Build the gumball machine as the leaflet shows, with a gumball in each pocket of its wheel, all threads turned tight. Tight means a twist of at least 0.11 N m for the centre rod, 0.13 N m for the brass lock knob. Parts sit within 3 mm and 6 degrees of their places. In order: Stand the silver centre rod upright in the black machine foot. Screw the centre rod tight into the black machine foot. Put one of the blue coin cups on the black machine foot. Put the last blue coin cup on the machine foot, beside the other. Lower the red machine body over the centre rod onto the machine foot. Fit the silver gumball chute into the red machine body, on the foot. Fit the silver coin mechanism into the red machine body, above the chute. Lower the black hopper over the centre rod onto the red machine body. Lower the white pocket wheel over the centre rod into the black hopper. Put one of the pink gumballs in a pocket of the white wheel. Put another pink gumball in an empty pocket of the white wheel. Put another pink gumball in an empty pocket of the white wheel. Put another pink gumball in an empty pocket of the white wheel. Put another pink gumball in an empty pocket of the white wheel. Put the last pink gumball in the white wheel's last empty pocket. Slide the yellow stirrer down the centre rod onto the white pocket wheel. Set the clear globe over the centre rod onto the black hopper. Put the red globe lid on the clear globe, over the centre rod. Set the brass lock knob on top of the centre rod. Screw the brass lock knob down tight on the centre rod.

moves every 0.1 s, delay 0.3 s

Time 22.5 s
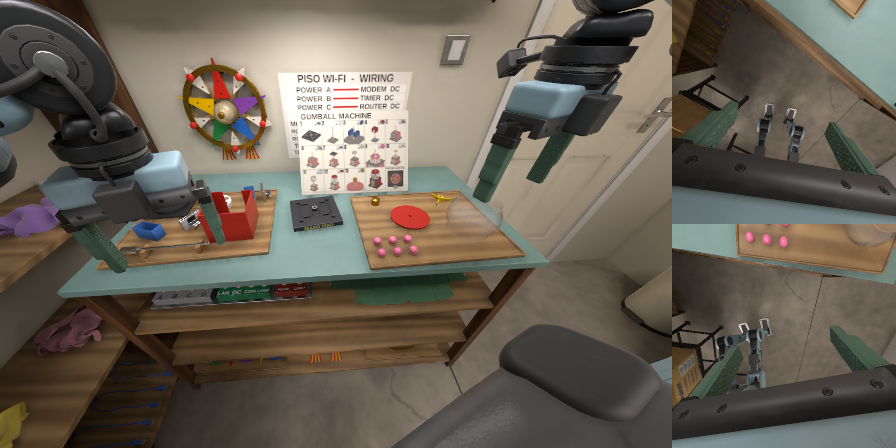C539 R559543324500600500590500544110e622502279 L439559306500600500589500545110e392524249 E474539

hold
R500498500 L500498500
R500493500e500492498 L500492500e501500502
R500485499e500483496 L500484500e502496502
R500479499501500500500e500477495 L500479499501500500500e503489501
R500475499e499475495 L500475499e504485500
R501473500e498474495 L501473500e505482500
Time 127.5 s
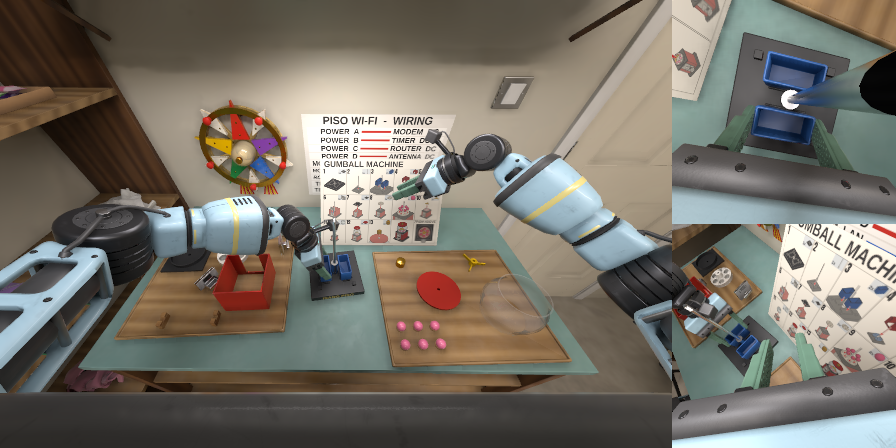C544 R538594375438570535549500587029e609570291 L488646353535593507516502401069e413564306 E500544

L501506498
L500506497
hold
L499506497
L498506498
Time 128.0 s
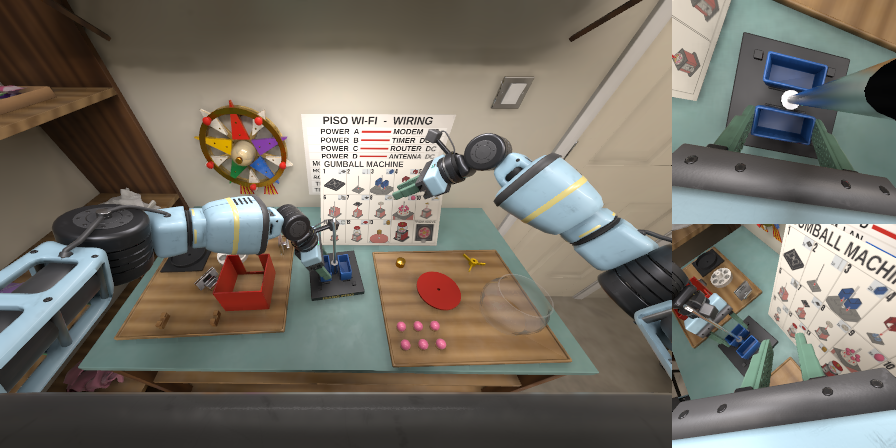C544 R539594375438570535549500587029e609570291 L488646353535593507516502401069e413564306 E500544

L498506499
L498506500
L499506501
L500506501
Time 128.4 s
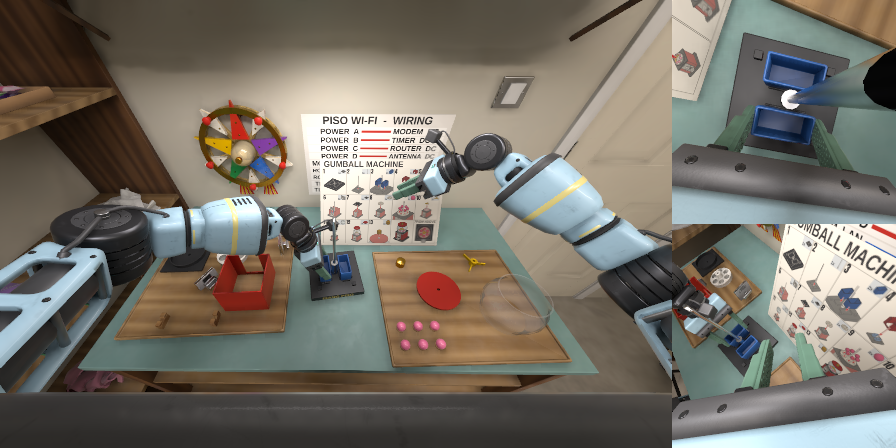C544 R538594375438570535549500587029e609570291 L488646353535593507516502401069e413564305 E500544

L501506500
L502506499
L502506498
L501506496
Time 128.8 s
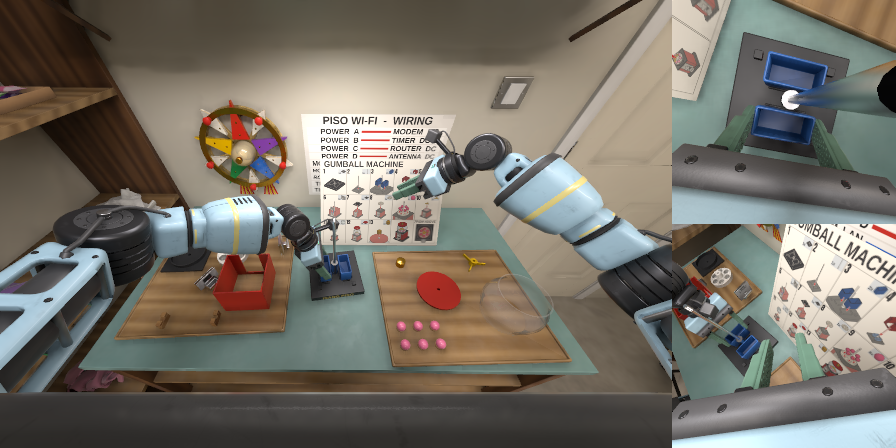C544 R539594376438570535549500587029e609570291 L488646353535593507516501401069e413565306 E500544

L500506496
L499506496
L499506497
L500506499
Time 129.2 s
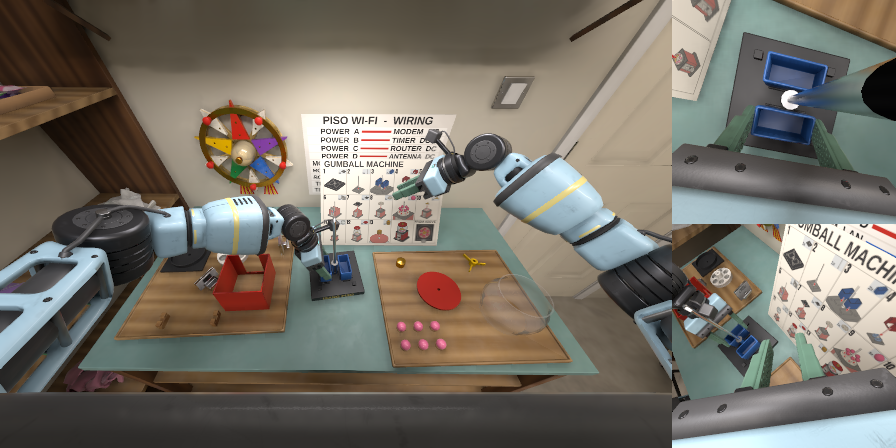C544 R538594375438570535549500587029e609570290 L488646352535593508516502401069e413564305 E500544

L500508499
L500510499
hold
hold
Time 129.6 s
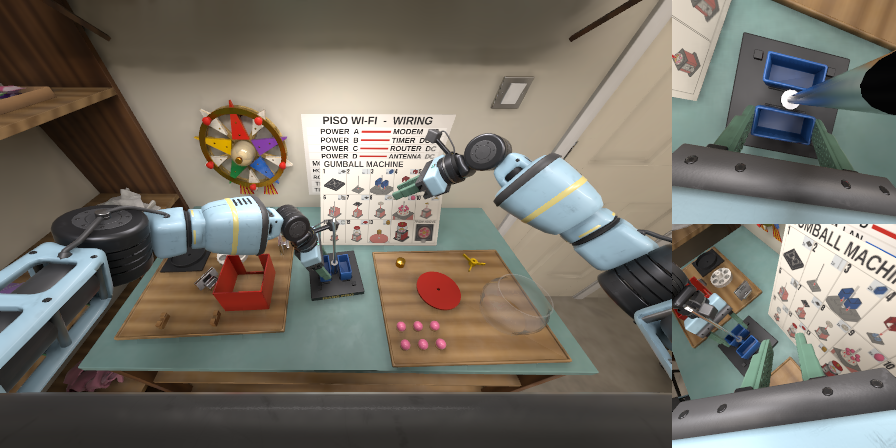C544 R538594376438570535549500587029e609570291 L488646353535593508516502401069e413565306 E500544

L499507499
L499504499
L500501499
L500498499
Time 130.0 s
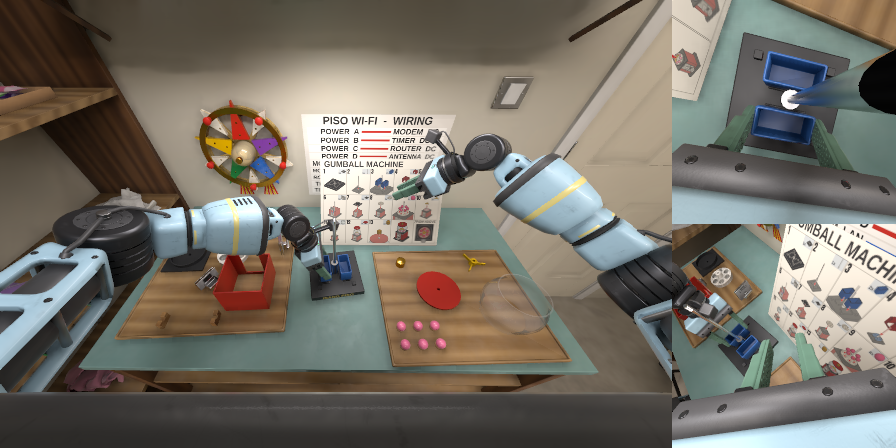C544 R538594375438570535549500587029e609570291 L488646353535593508516502401069e413565305 E500544

hold
L500498499
hold
hold
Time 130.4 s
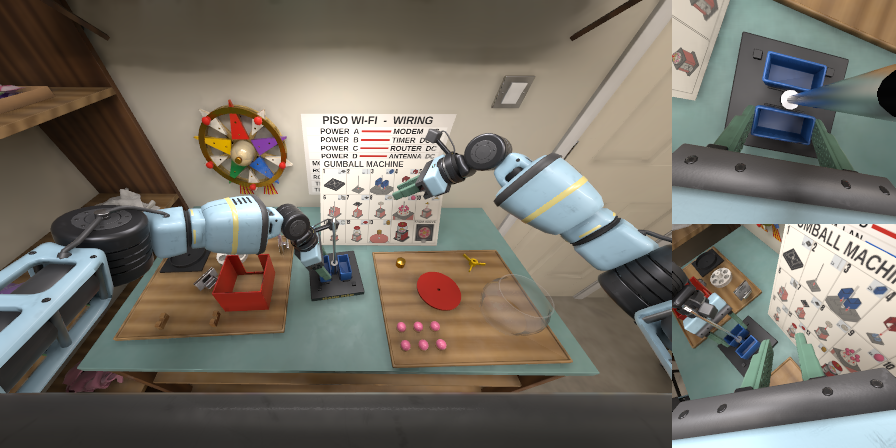C544 R538594375438570535549500587029e609570290 L488645352535594506516500401069e413564305 E500544

L499501500
hold
hold
hold
hold
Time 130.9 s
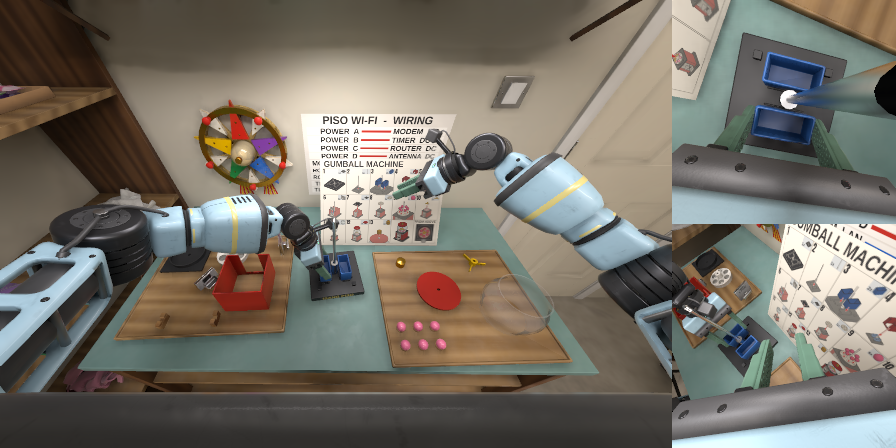C544 R538594375438570535549500587029e609570290 L488645352535593506516500401069e413564305 E500544

L500502499
hold
L500501500
hold
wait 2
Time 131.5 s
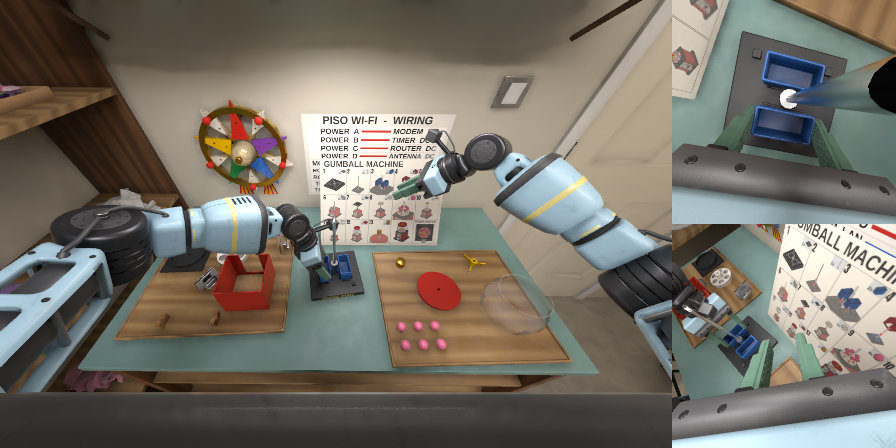C544 R538594375438570535549500587029e609570290 L488645352535593506516500401069e413564305 E500544

L501500500
L501501500
L501502500500499500500
L501503500e502498501
hold
L500504500
